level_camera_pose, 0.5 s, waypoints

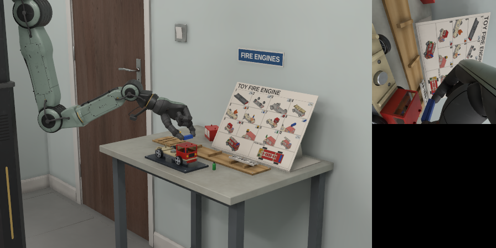R -1 525 1965, 51 65 -57, 76 -3 65, 23, tips 20 27 148, 20 85 150, 8 54 75, -14 52 67. Base. Camera 648, 0 24 97, 100 0 0
R500631741551565443576497565023t500500500i500500500m500500500r500500500 B500500500

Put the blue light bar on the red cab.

R501633737551565443576497565008t501512498i501488498
